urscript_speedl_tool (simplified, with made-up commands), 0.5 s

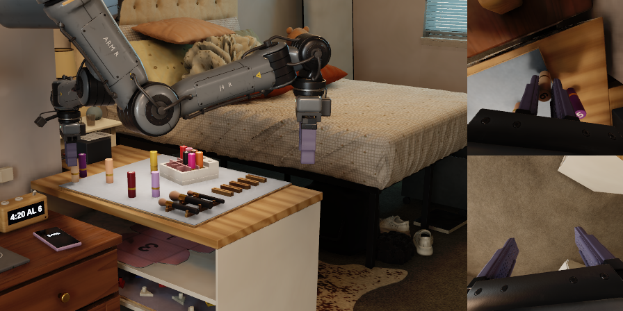R 155 382 1425, 0 100 0, 5 0 100, 94. L -489 584 2051, 0 100 -1, -36 0 93, 22. Base. Camera 1460, 0 27 96, 100 0 0

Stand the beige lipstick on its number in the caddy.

right: speedl(in_tool([0.000, 0.000, 0.000, 0.00, 0.00, 0.00]), a=5)
right: rq_move(0)
left: speedl(in_tool([-0.003, -0.001, -0.042, 0.00, 0.00, 0.00]), a=5)
left: rq_move(218)
set_base([0.000, 0.000, 0.000])
